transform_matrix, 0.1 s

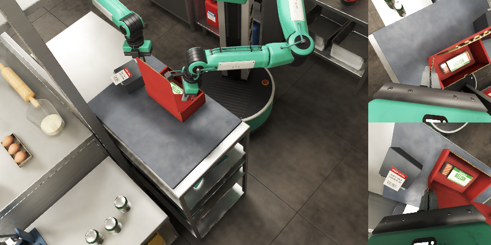R 555 -220 1069, 14 3 -99, -21 98 0, 2. L 663 15 1069, 16 -29 -94, -88 -47 -1, 2. Base. Camera 1336 427 2161, -44 -29 -85, -35 93 -14
right matrix: -0.968 -0.209 0.141 0.555 -0.207 0.978 0.027 -0.220 -0.144 -0.003 -0.990 1.069; gripper: 0.002
left matrix: 0.439 -0.884 0.162 0.663 -0.834 -0.468 -0.294 0.015 0.336 -0.006 -0.942 1.069; gripper: 0.002
base: 0.000 0.000 0.000

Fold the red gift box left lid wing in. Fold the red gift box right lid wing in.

right matrix: -0.986 0.033 0.166 0.552 0.031 0.999 -0.018 -0.209 -0.166 -0.012 -0.986 1.068; gripper: 0.000
left matrix: 0.625 -0.740 0.249 0.654 -0.698 -0.672 -0.248 0.011 0.351 -0.019 -0.936 1.068; gripper: 0.000
base: 0.000 0.000 0.001
